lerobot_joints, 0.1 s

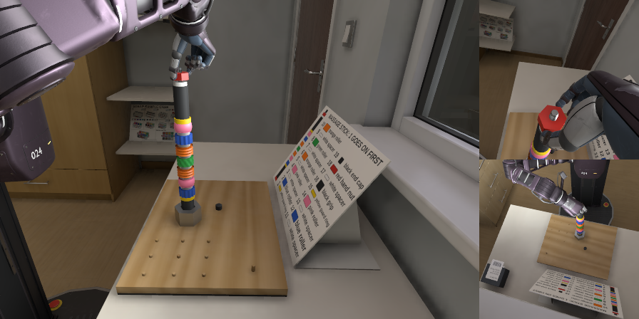R joints 121 41 -91 91 135 -70 8, 439 -34 390, -35 24 -90, 58 81 -1, 22, tips 13 15 104, 13 64 105, 5 36 62, -8 34 55, -18 32 50. Torso joints 536. Base. Camera 450 -653 472, 17 90 -41, 98 -17 2
{"j1.pos": 120.6, "j2.pos": 41.1, "j3.pos": -90.7, "j4.pos": 91.4, "j5.pos": 135.5, "j6.pos": -70.2, "j7.pos": 8.3, "grip.pos": 27, "thumb_x.pos": 12.5, "thumb_y.pos": 15.2, "thumb_z.pos": 104.2, "index_x.pos": 12.7, "index_y.pos": 63.5, "index_z.pos": 104.8, "middle_x.pos": 5.4, "middle_y.pos": 36.2, "middle_z.pos": 62.4, "ring_x.pos": -8.0, "ring_y.pos": 33.5, "ring_z.pos": 55.0, "little_x.pos": -18.2, "little_y.pos": 32.4, "little_z.pos": 49.7, "t1.pos": 536.0, "forward.pos": 0.0, "left.pos": 0.0, "turn_left.pos": 0.0}

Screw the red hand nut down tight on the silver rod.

{"j1.pos": 117.8, "j2.pos": 38.1, "j3.pos": -88.4, "j4.pos": 85.5, "j5.pos": 139.7, "j6.pos": -76.5, "j7.pos": -2.8, "grip.pos": 22, "thumb_x.pos": 12.5, "thumb_y.pos": 19.1, "thumb_z.pos": 104.2, "index_x.pos": 12.7, "index_y.pos": 59.7, "index_z.pos": 104.8, "middle_x.pos": 5.4, "middle_y.pos": 36.2, "middle_z.pos": 62.1, "ring_x.pos": -8.0, "ring_y.pos": 33.5, "ring_z.pos": 54.3, "little_x.pos": -18.1, "little_y.pos": 32.4, "little_z.pos": 50.1, "t1.pos": 536.1, "forward.pos": 0.0, "left.pos": 0.0, "turn_left.pos": 0.0}
